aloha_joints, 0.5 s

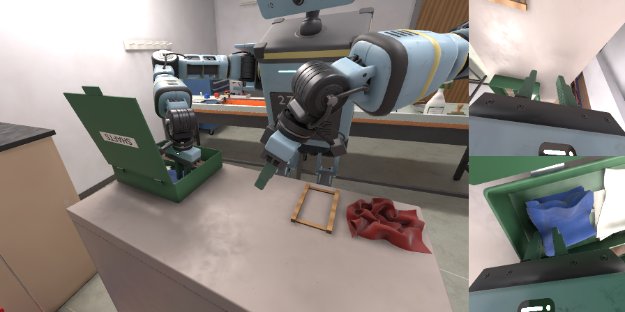R joints 126 48 -123 105 85 -72 58, 484 -305 40, 0 -17 -99, 0 -99 17, 22. L joints 126 22 -106 80 118 -60 140, 569 27 172, 0 -42 -91, 100 -1 0, 40. Torso joints 420. Base. Camera 943 169 420, -78 -45 -44, -48 88 -5
[2.207, 0.382, -1.852, 1.402, 2.063, -1.052, 2.437, 0.36, 2.192, 0.830, -2.144, 1.833, 1.476, -1.253, 1.008, 0.20, 0.420, 0.000, 0.000, 0.000]

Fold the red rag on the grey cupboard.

[2.207, 0.382, -1.852, 1.402, 2.063, -1.052, 2.437, 0.36, 2.205, 0.895, -2.096, 1.845, 1.550, -1.223, 0.930, 0.20, 0.420, 0.000, 0.000, 0.000]
